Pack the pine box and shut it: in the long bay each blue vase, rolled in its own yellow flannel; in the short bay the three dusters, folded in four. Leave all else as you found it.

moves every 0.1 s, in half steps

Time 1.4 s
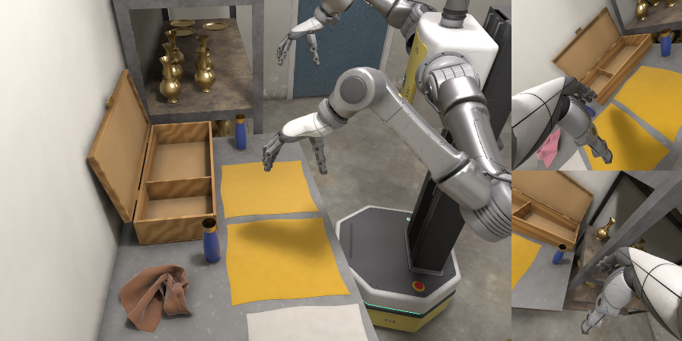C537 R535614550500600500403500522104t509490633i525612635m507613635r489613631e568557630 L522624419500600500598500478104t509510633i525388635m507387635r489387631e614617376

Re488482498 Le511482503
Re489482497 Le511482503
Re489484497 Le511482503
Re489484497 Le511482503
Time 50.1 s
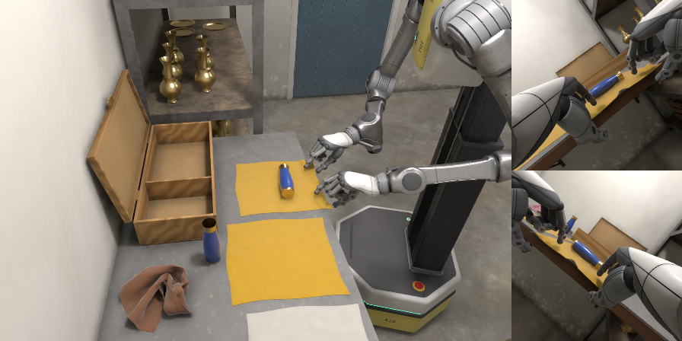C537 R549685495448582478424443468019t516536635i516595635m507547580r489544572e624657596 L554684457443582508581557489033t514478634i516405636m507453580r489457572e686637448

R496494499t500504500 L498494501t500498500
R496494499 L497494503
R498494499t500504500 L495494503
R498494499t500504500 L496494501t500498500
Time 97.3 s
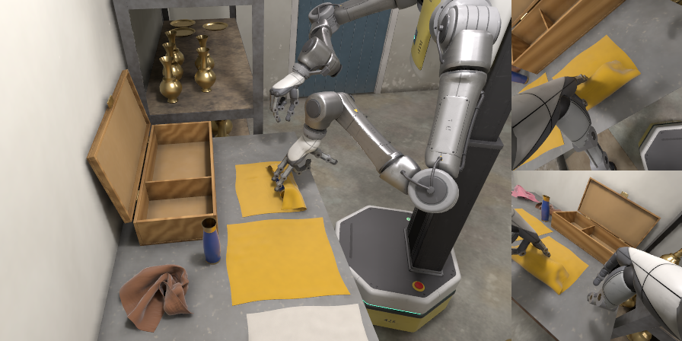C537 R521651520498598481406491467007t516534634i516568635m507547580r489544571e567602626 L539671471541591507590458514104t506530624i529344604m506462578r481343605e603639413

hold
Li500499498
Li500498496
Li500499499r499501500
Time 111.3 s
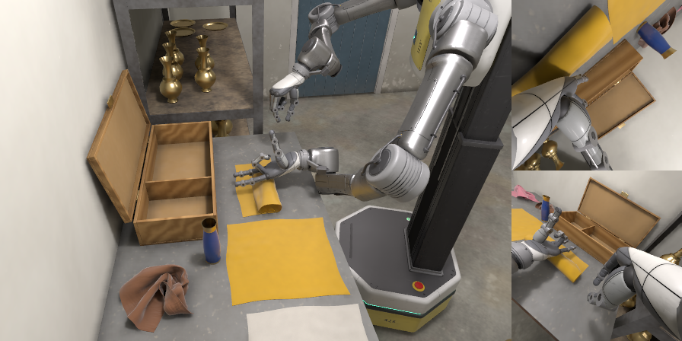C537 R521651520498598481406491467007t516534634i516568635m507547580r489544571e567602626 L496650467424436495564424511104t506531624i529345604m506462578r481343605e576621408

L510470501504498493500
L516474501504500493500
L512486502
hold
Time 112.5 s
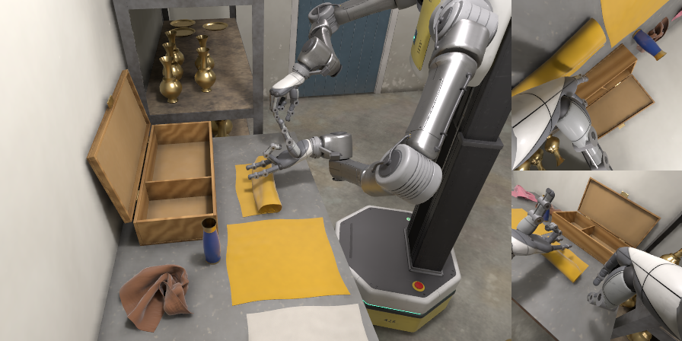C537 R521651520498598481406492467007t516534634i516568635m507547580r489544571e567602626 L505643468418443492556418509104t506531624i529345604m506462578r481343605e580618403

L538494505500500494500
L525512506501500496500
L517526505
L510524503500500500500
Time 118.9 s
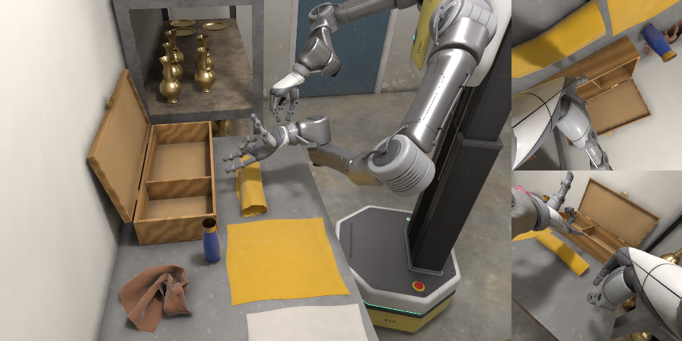C537 R521651520498598481406491467007t516534634i516568635m507547580r489544571e567602626 L486634460416451475551414495104t506531624i529345605m506462578r481343605e574612402

L508488494506498502500
L505494497
hold
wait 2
Lt500500499i500503503m500500502
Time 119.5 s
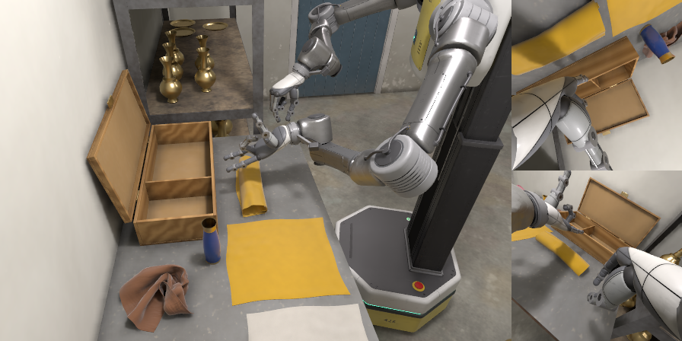C537 R521651520498598481406491467007t516534634i516568635m507547580r489544571e567602626 L487633459417451473552415493104t506531623i529345605m506462578r481343605e575612401

Lt501495503i499513513m500499515r501504504
Lt502487507i497525522m500476543r504515514
Lt502481509i497534524m500447552r506522517
Lt502484507i497525516m501438540r506531519
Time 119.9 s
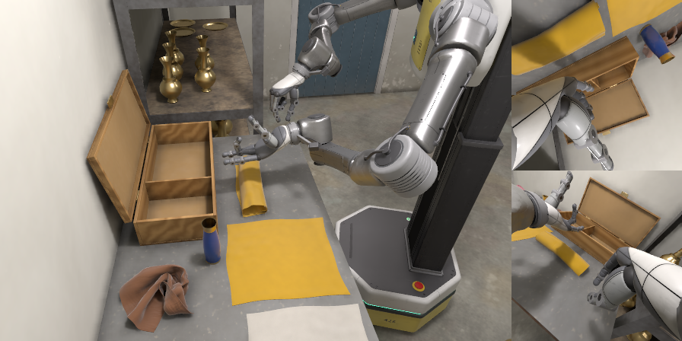C537 R521651520498598481406491467007t516534634i516568635m507547580r489544571e567602626 L487633459417451473552415494099t507520629i527368626m505442620r484357618e575612401

Li499517509m501445516r504523512
Li499509504m501473503r502517507
Lm500487499r501511503
Li500505502m500499499r501508502
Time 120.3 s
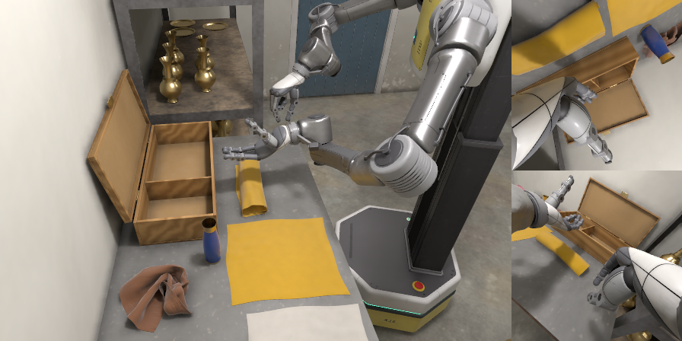C537 R521651520498598481406491467007t516534634i516568635m507547580r489544571e567602626 L487633459417451473552415493104t509510633i525388635m506389636r488384631e575612401

L504496501502498501500t501496501i500506501m500503500r500508501
L503496497506498500500t501494501m500505500r500506500
L504496493512496502500i500504500m500505500r500505500
L506494487518492501500t501496500i500504500m500504500r500505500
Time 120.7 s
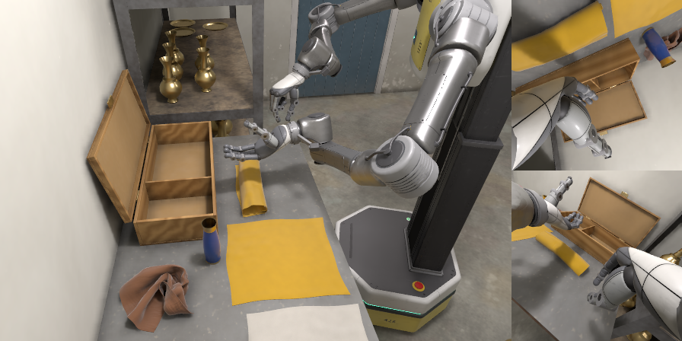C537 R521651520498598481406491467007t516534634i516568635m507547580r489544571e567602626 L487633458417453470552415490095t510504634i525393636m506393636r489392631e576612401

L509494484524490503500t501497500i500504500m500504500r500505500
L510496482529488502500t500501500i500499500m501500500
L508494481529488502500t500494501i500502500m500502500
L507494483530488503500t500499500i500501500m500501500
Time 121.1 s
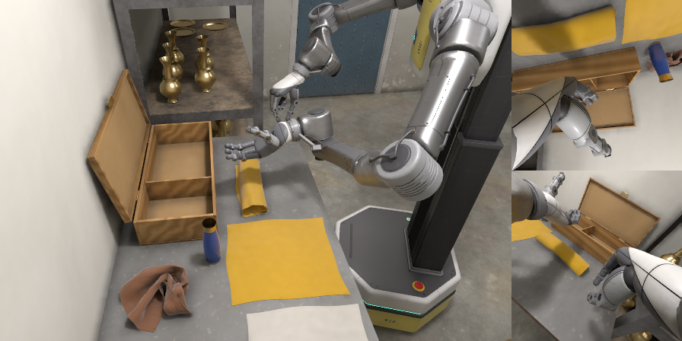C537 R521651520498598481406491467007t516534634i516568635m507547580r489544571e567602626 L488632454421459454555419478091t510503634i525395636m507396636r489396631e578614400

L509496484530488503500t500496500
L510494486530488505500t500490501i500505501m500504500e506506502
L510494488530488505500t500503500i500499500m500500499
L507494490529488502500t499502500i500499500m500500499
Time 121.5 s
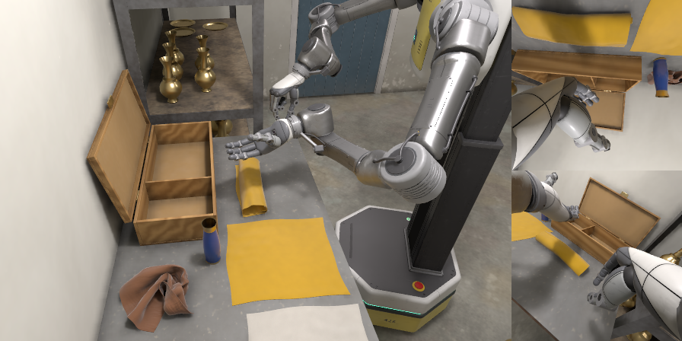C537 R521651520498598481406491467007t516534634i516568635m507547580r489544571e567602626 L490632449428471437560428464082t511497635i525399636m507399635r489396631e581615400

L509494490529488502500t499506498m500498500
L509494492530486503500
L510498495530486503500i500500499
L510502495530488503500
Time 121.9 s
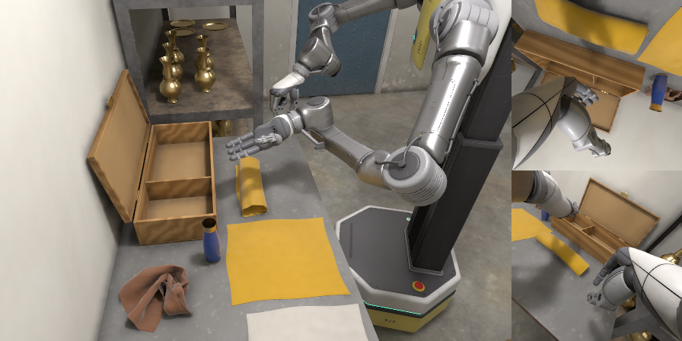C537 R521651520498598481406491467007t516534634i516568635m507547580r489544571e567602626 L492633447435485426565439455087t510501633i525398636m507397635r489396631e583618401

L510502495529488502500
L510504495529488502500
L512508495530486503500
L510510495530486503500
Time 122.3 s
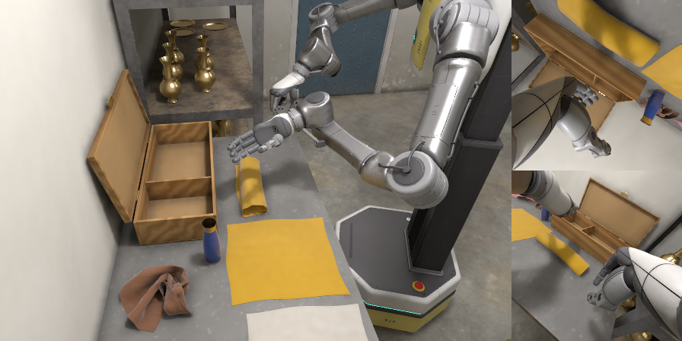C537 R521651520498598481406491467007t516534634i516568635m507547580r489544571e567602626 L494635445441499419570449450088t510501633i525398635m507397635r489396631e586622403

L509510497529488502500
L509510498529488502500
L506508500529488502500e505514510
L504510499529488502500
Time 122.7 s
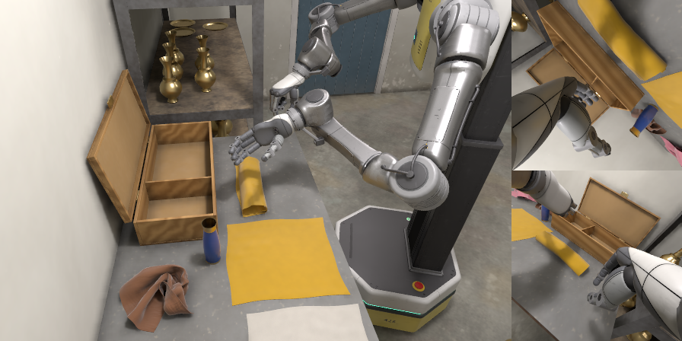C537 R521651520498598481406491467007t516534634i516568635m507547580r489544571e567602626 L495639444450519416576463447088t510501633i525398635m507397635r489396631e588626405

L502510501530486503500
L501510502530486503500
L501508504529486502500
L502510507529486500500
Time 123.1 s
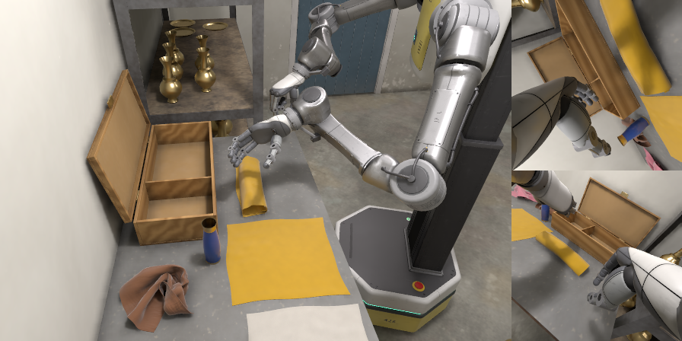C537 R521651520498598481406491467007t516534634i516568635m507547580r489544571e567602626 L496642444458537417582477448088t510501633i525398635m507397635r489396631e590630408

L503512509529486500500
L503512511529486502500
L502512513529486502500
L504512514529486502500
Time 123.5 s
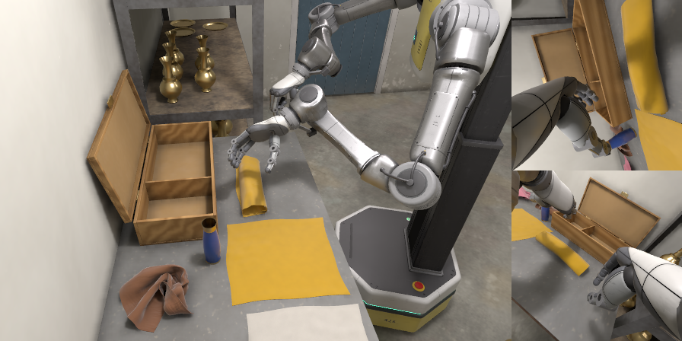C537 R521651520498598481406491467007t516534634i516568635m507547580r489544571e567602626 L496646447467555423588488454088t510501633i525398635m507397635r489396631e592636413

L504512514529486502500
L504512516529488502500
L504512516529488502500
L504510516529486502500e506518523
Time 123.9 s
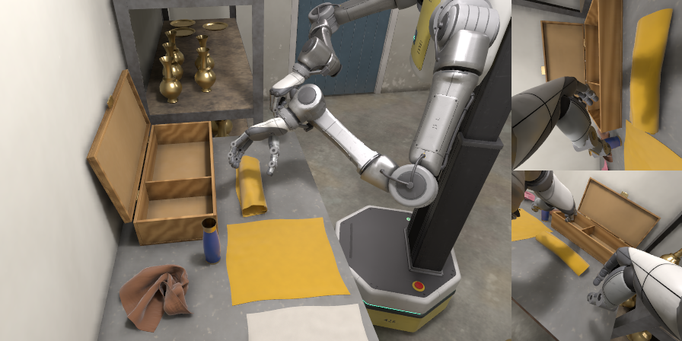C537 R521651520498598481406491467007t516534634i516568635m507547580r489544571e567602626 L497650450473570434592499461088t510501633i525398635m507397635r489396631e594641419

L504510516529486502500
L504508514529486502500
L502510515529484500500
L500508515529484500500
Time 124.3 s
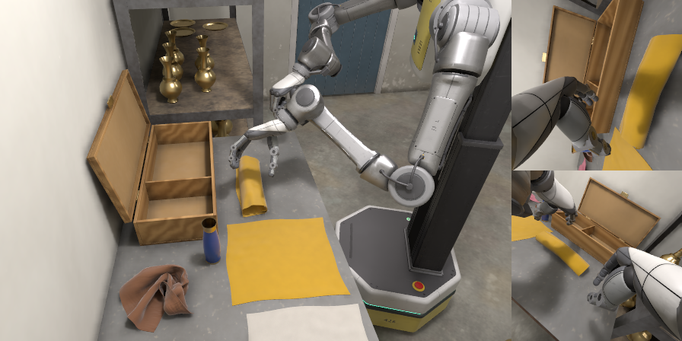C537 R521651520498598481406491467007t516534634i516568635m507547580r489544571e567602626 L497653454479583448596507473088t510501633i525398635m507397635r489396631e596645424

L497508516529484500500
L497508518527484502500
L494508519527484502500
L492508520529486502500
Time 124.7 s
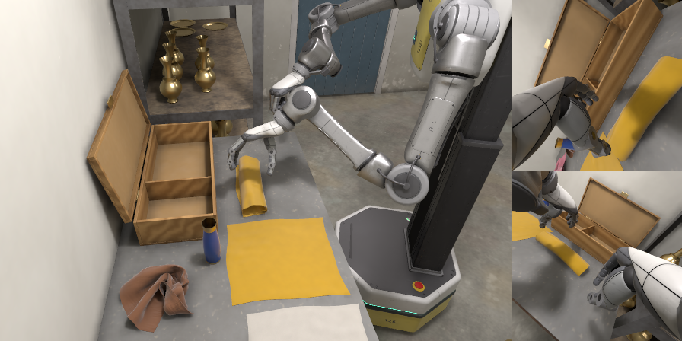C537 R521651520498598481406491467007t516534634i516568635m507547580r489544571e567602625 L495656458484592464598512486088t510501633i525398635m507397635r489396631e596649432

L489508522529486502500
L487508521527484500500
L487506523527484500500
L486506525529484502500
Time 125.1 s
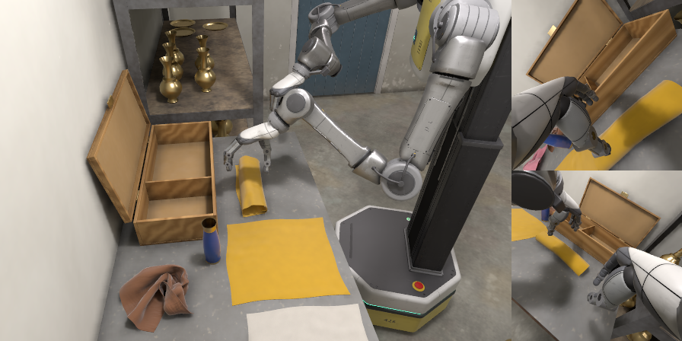C537 R521651520498598481406491467007t516534634i516568635m507547580r489544571e567602625 L492658463486598483599514501088t510501633i525398635m507397635r489396631e595652440

L489506524527486502500
L490506520523488501500
L492504514516490501500
L497500511510494501500
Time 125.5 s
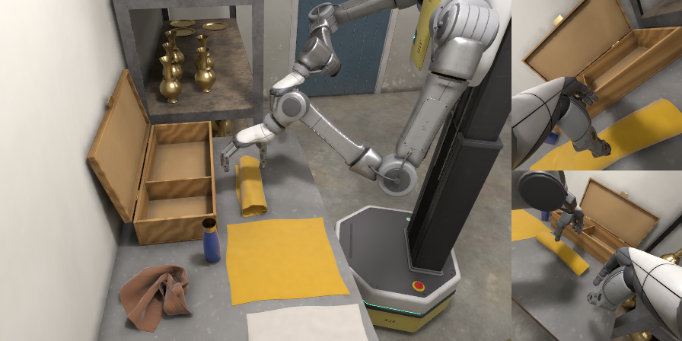C537 R521651520498598481406491467007t516534634i516568635m507547580r489544571e567602625 L490660468487599497598513511088t510501633i525398635m507397635r489396631e595654447

L500498506506496502500
hold
hold
L506506500499502498500
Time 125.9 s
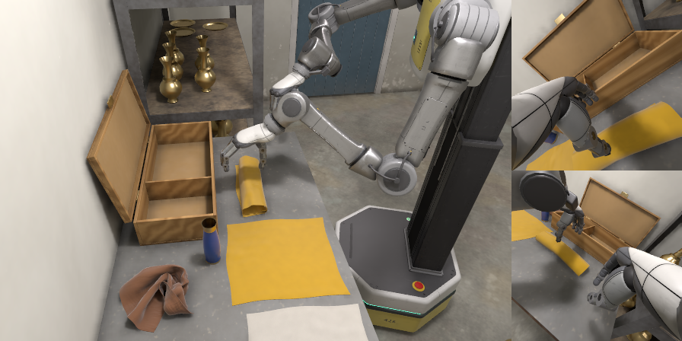C537 R521651520498598481406491467007t516534634i516568635m507547580r489544571e567602625 L490660468486599499598514513088t510501633i525398635m507397635r489396631e595654448

L511518499499502496500
L516536501500502492500
L518550501501502490500e515504492
L519556499500502492500e519504493
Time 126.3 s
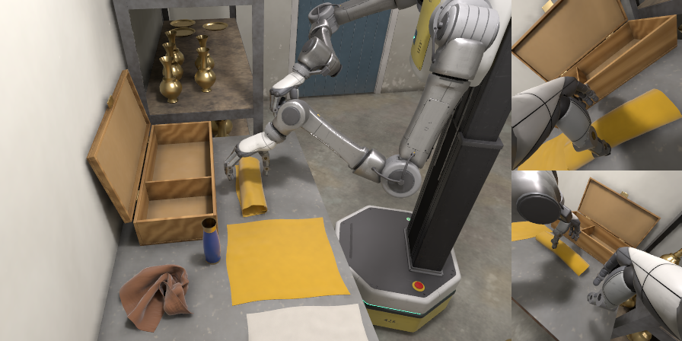C537 R521651520498598481406491467007t516534634i516568635m507547580r489544571e567602625 L493669468493600499599507511088t510501633i525398635m507397635r489396631e598655447

L515554500
L510544503501500498500
L506530502501500498500
L504512501
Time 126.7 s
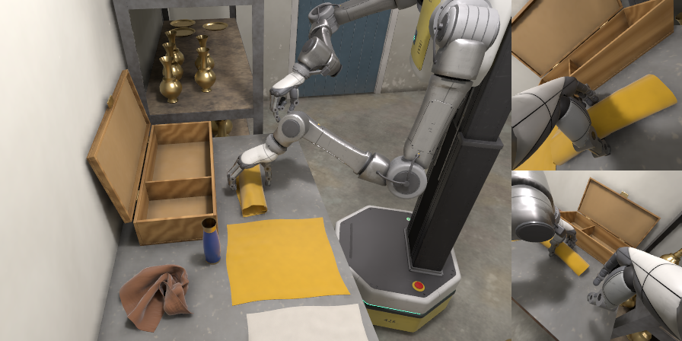C537 R521651520498598481406491467007t516534634i516568635m507547580r489544571e567602625 L494678468495600499599505511088t510501633i525398635m507397635r489396631e602656447

hold
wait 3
Lt501495500i500505500m500504500r500504500
Lt501493500i500507500m500505500r500506500
Lm500505500r500506500
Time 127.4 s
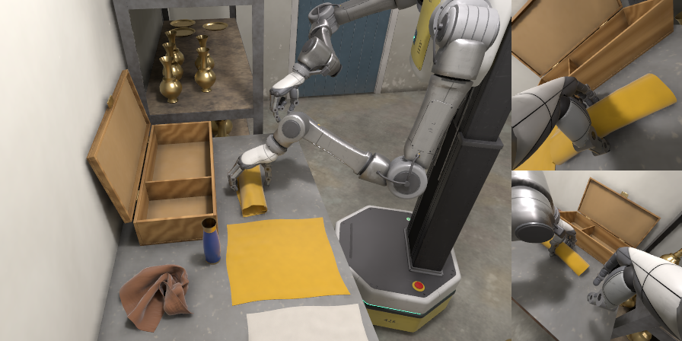C537 R521651520498598481406491467007t516534634i516568635m507547580r489544571e567602625 L495678468495600499599505511078t511496633i525403635m506401635r489401631e602656447

Lt501493500i500506500m500505500r500506500
Lt501494500i500506500m500505500r500506500
Lt501494500i500506500m500505500r500506500
Lt501494500i500506500m500505500r500505500
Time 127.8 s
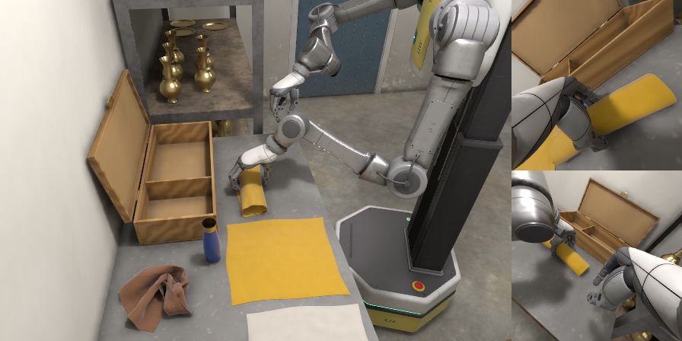C537 R521651520498598481406491467007t516534634i516568635m507547580r489544571e567602625 L495678468495600499599505511065t512489633i525410635m506407635r489408631e602656447

Lt501495501i500505501m500505500r500505500
Lt501496501i500505501m500505500r500505500
Lt501496500i500505500m500505500r500505500
Li500505500m500505500r500505500
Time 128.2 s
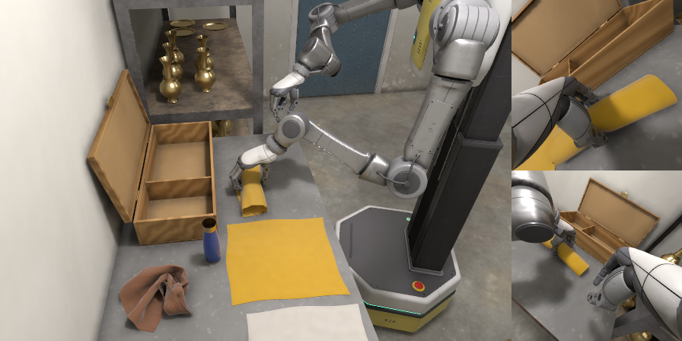C537 R521651520498598481406491467007t516534634i516568635m507547580r489544571e567602625 L495678468495600499599505511053t513484634i525416636m506413635r489414631e602656447

Lt501496500i500506500m500505500r500505500
Lt501497500i500505500m500505500r500505500
Lt501496501i500506500m500505500r500505500
Lt501496500i500506499m500505500r500505500
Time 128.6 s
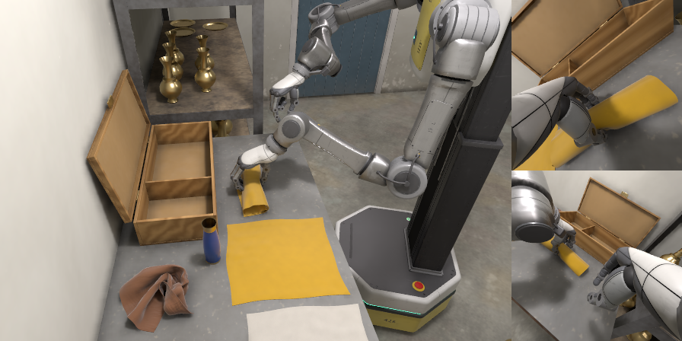C537 R521651520498598481406491467007t516534634i516568635m507547580r489544571e567602625 L495678468495600499599505511045t514480634i525421636m506418635r489418631e602656447

Lt501496500i500506500m500505500r500505500
Lt501495500i500506500m500505500r500505500
Lm500505500r500505500
Lt500499500i500507500m500506500r500505500
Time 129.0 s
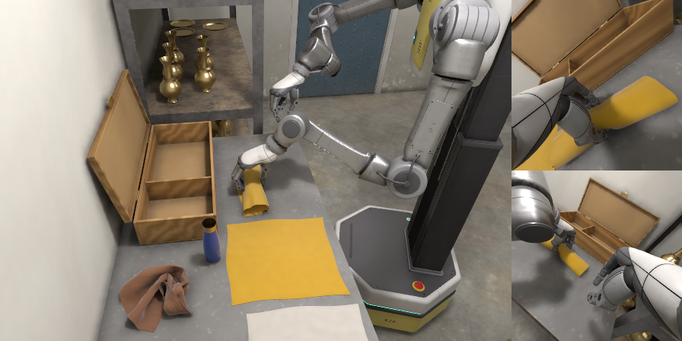C537 R521651520498598481406491467007t516534634i516568635m507547580r489544571e567602625 L495678468495600499599505511040t513481635i525426636m506423636r489423632e602656447

Li500508499m500506499r500505500
Li500508499m500506499r500506500
Li500509499m500506499r500506500
Lt501496499r500506499
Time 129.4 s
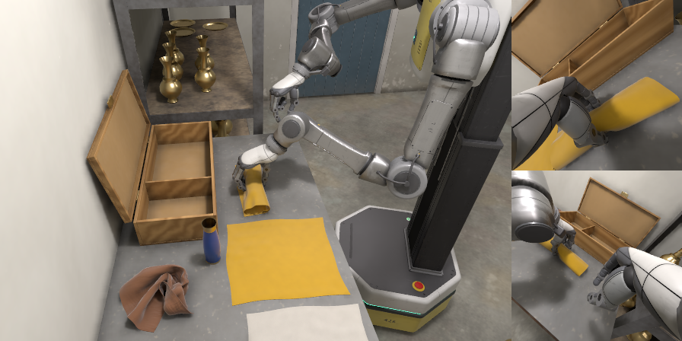C537 R521651520498598481406491467007t516534634i516568635m507547580r489544571e567602625 L495678468495600499599505511040t513486635i526431636m506428636r489427632e602656447

Li499508499m500506499r500507499
Lt501495500i499503499m500506500r500507499
Lt501495500
Lm500505500r500506500
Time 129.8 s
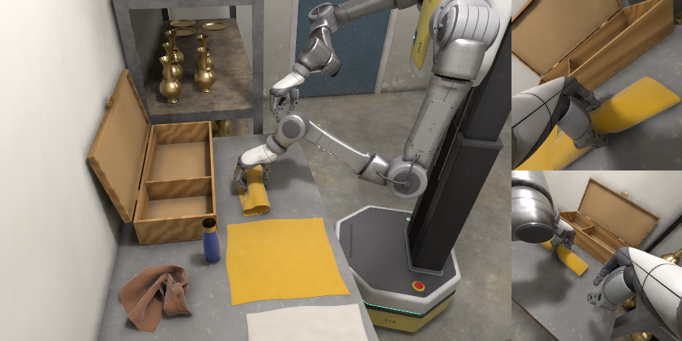C537 R521651520498598481406491467007t516534634i516568635m507547580r489544571e567602625 L495678468495600499599505511039t512488634i525434636m507432636r489432632e603656447

Lm500506499r500506500
Lm500507499r500507499
Lm500507499r500508499
Lt501492500m500503499
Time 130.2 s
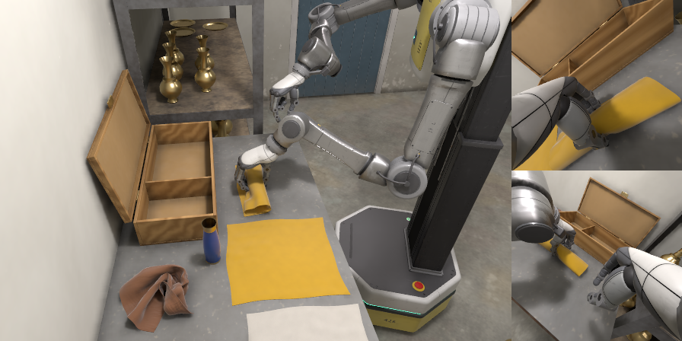C537 R521651520498598481406491467007t516534634i516568635m507547580r489544571e567602625 L495678468495600499599505511039t512490634i525434636m507435637r489436633e603656447

Lt502484499i499505499m500504498r500504498
Lt502477498i499509498m499506497r500506498
Lt503473496i499511496m499507496
Lt503473496r500505498
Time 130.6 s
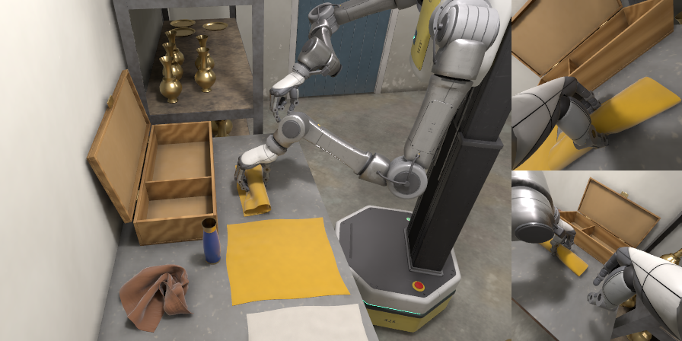C537 R521651520498598481406491467007t516534634i516568635m507547580r489544571e567602625 L495678468495600500599505511038t512489634i525436636m506435636r488436633e603656447

Lt503474496m500508497r500506498
Lt503474496
Lt503474496r500506498
Lt503474497
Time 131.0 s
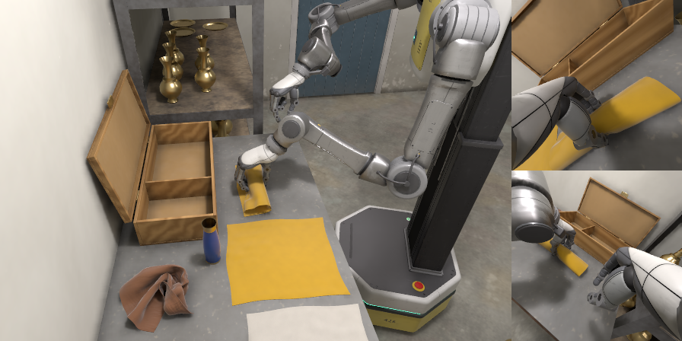C537 R521651520498598481406491467007t516534634i516568635m507547580r489544571e567602625 L495678468495600499599505511037t512489634i525436635m507435636r488435633e603656447

Lt503474497
L502492501t503474497
L502484501499500502500t503474497i498511497
L500468500499500504500t503474497
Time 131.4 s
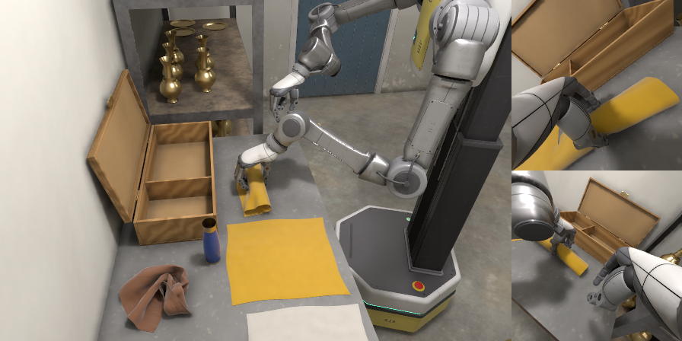C537 R521651520498598481406492467007t516534634i516568635m507547580r489544571e567602625 L495676468494600499599506511037t512489634i525436635m507435636r488435633e602656447

L498454499500500506500t503473497
L496442501500500508500t503473496
L493434502498500508500t503473496m500509496
L490432505497498510500t503473496
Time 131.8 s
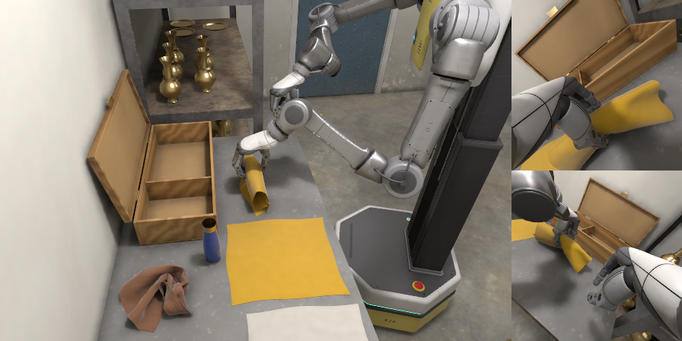C537 R521651520498598481406491467007t516534634i516568635m507547580r489544571e567602625 L493664468488599498599512511037t512489634i525436636m507435637r488435633e599655446

L488434507499498510500t503473496
L484434510499500510500t503473496
L482434511499500510500t503473496
L479440513499498510500t503473496
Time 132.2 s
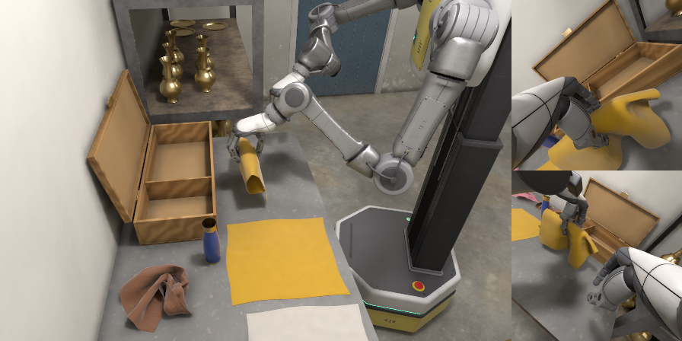C537 R521651520498598481406491467007t516534634i516568635m507547580r489544571e567602625 L488650470480598498597520512037t512489634i525436636m507435636r488435633e593653448

L479448513499498510500t503473496
L486462511t503473496
L491474508499500504500t503473496
L497486503t503473496
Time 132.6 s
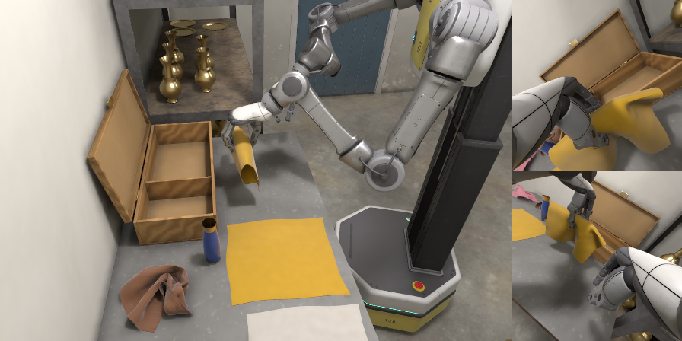C537 R521651520498598481406491467007t516534634i516568635m507547580r489544571e567602625 L485644471476597497596524512037t512489634i525436636m507435636r488435633e587652449

L501492502499500502500t503473496
Lt503473496
Lt503473496
Lt503473496
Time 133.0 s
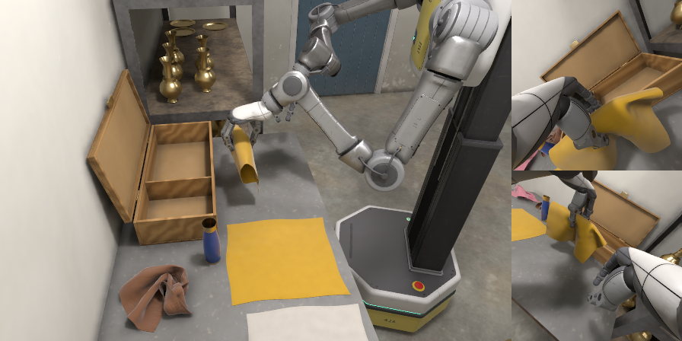C537 R521651520498598481406491467007t516534634i516568635m507547580r489544571e567602625 L485643471476597497596524512037t512489634i525436636m507435636r488435633e587652449

Lt503473496
Lt503473496
Lt503473496
Lt503473496
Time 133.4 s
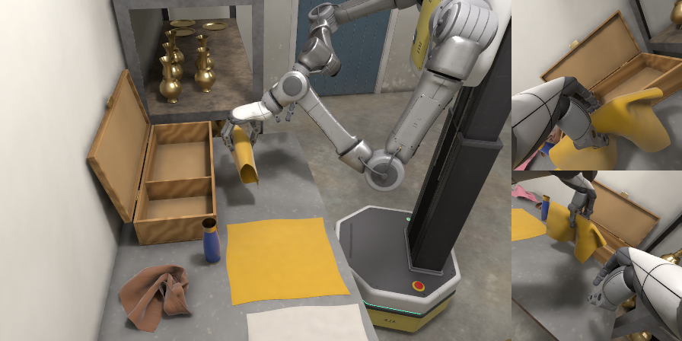C537 R521651520498598481406491467007t516534634i516568635m507547580r489544571e567602625 L485643471476597497596524512037t512489634i525436636m507435636r488435633e587652449

Lt503473496
Lt503473496
Lt503473496
L504496501500496500500t503473496
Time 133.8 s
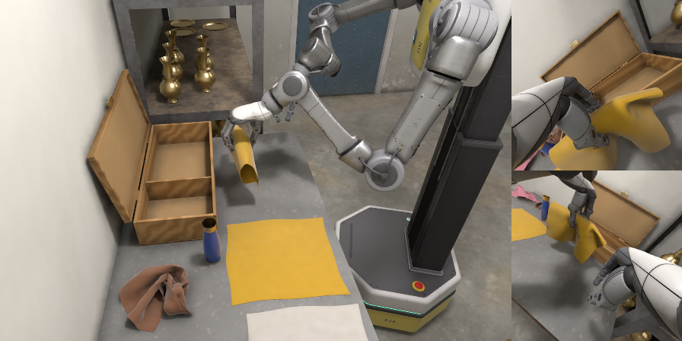C537 R521651520498598481406491467007t516534634i516568635m507547580r489544571e567602625 L485643471476597497596524513037t512489634i525436636m507435636r488435633e587652449

L508496500501492502500t503473496
L513496500503484505500t503473496i498511496e509506511
L517496499504478507500t503473496
L520496498504470507500t503473496
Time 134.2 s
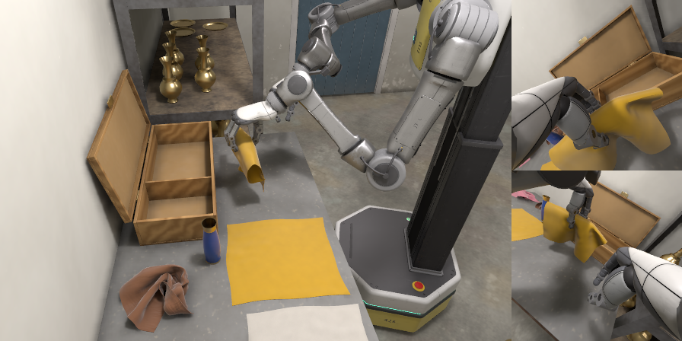C537 R521651520498598481406491467007t516534634i516568635m507547580r489544571e567602625 L487643471473596496593527526037t512489634i525436636m507435636r488435633e589653452

L521498498505466510500t503473496
L523498499505464510500t503473496e516512536
L523496499505464510500t503473496e509504513
L521496498507464511500t503473496e503502503
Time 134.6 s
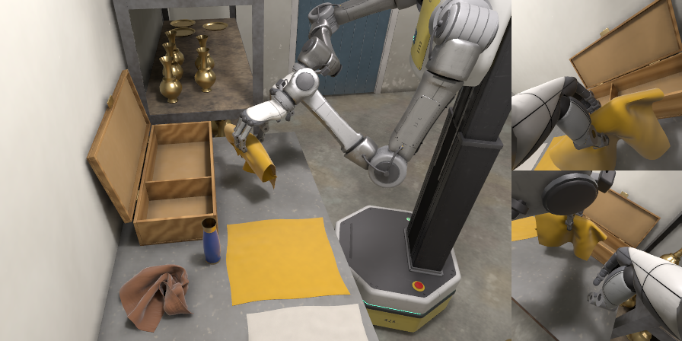C537 R521651520498598481406491467007t516534634i516568635m507547580r489544571e567602625 L491643470466594493580532551037t512489634i525436636m507435636r488435633e593655458

L522498496508466509500t503473496e497500495
L521498498506468508500t503473496e496500505
L517496499504472507500t503473496e499502518
L514496502503480505500t503473496e495500515
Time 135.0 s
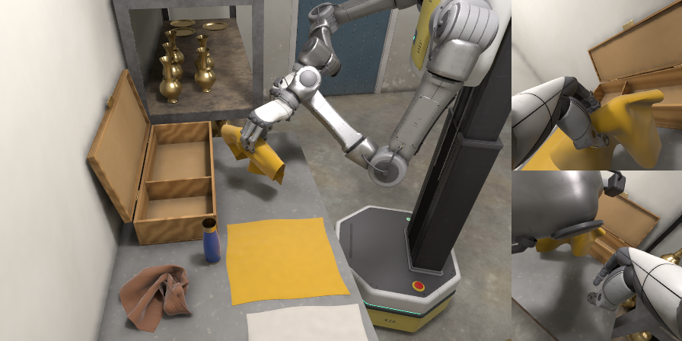C537 R521651520498598481406491467007t516534634i516568635m507547580r489544571e567602625 L495643469462592489564534568037t512489634i525436636m507435636r488435633e594656460

L510496501501486502500t503473496e492498500
Lt503473496
L502498499t503473496
Lt503473496
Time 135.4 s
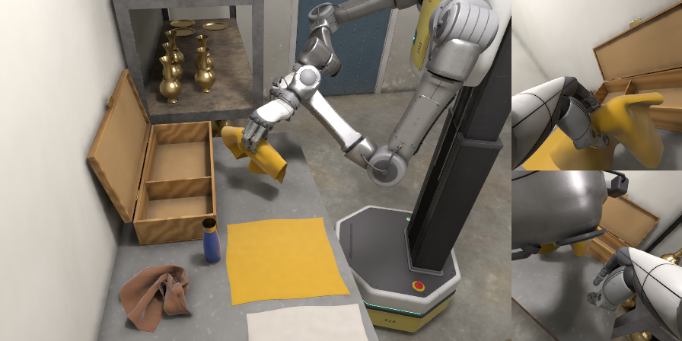C537 R521651520498598481406491467007t516534634i516568635m507547580r489544571e567602625 L495643469462592488561535571037t512489634i525436636m507435636r488435633e594656459

Lt503473496
Lt503473496
Lt503473496
Lt503473496
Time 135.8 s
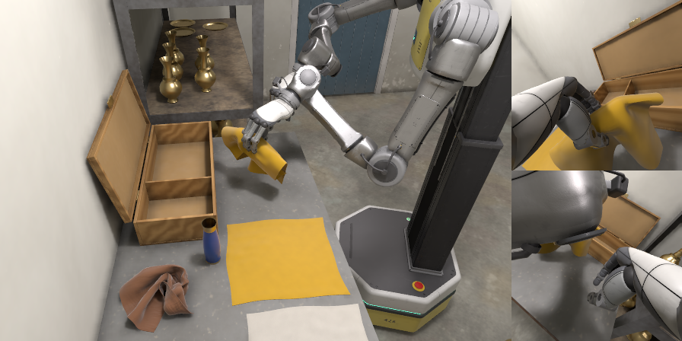C537 R521651520498598481406491467007t516534634i516568635m507547580r489544571e567602625 L495643469462592488561534571037t512489634i525436636m507435636r488435633e593656459

Lt503473496
Lt503473496
Lt503473496
L501496502t503473496
L497492503500504500500t503473496
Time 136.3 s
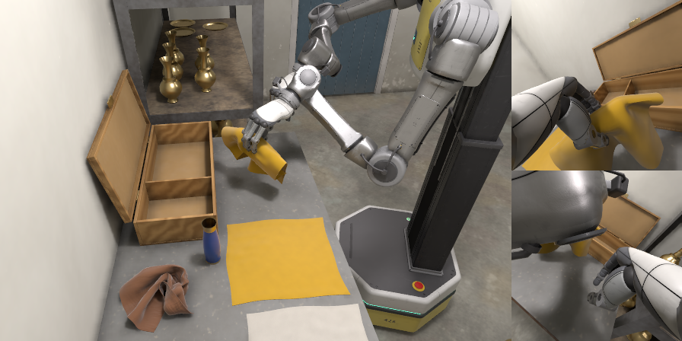C537 R521651520498598481406491467007t516534634i516568635m507547580r489544571e567602625 L495643469462592488561534571037t512489634i525436636m507435636r488435633e593656459

L490486505499510498500t503473496
L479478508497516495500t503473496
L469472514495524494500t503473496
L461468518494528494500t503473496
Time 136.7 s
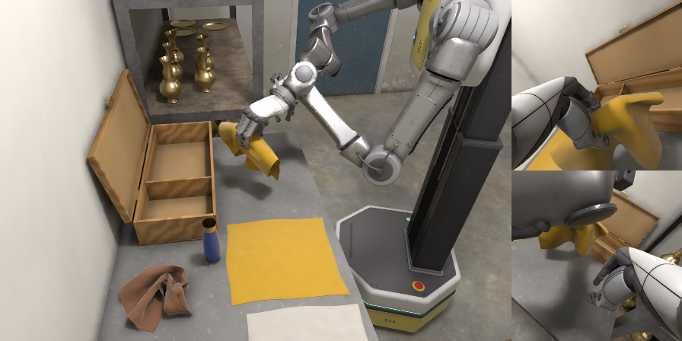C537 R521651520498598481406491467007t516534634i516568635m507547580r489544571e567602625 L490639471464593490570534563037t512489634i525436636m507435636r488435633e588654458

L456466520494530494500t503473496
L454470522494532492500t503473496e446472477
L452476521494532492500t503473496
L449484522495528494500t503473496
